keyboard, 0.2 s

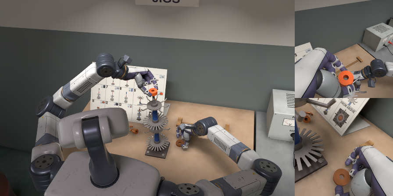R 78 1060 958, -34 93 -9, -26 0 96, 32, tips 16 15 112, 16 80 114, 7 43 74, -10 40 66, -22 39 59. L -34 713 932, 52 79 -34, -55 0 -83, 19, tips 15 -23 124, 15 -69 126, 6 -45 64, -10 -43 56, -22 -42 51. Base. Camera 1075, -5 63 78, 100 8 0

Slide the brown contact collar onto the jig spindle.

R> a2 f7 s1 x2 thumb -1 3 -3 index -1 -3 -2 middle -1 0 -1 ring 0 1 -1 L> f17 x15 little 0 -1 1
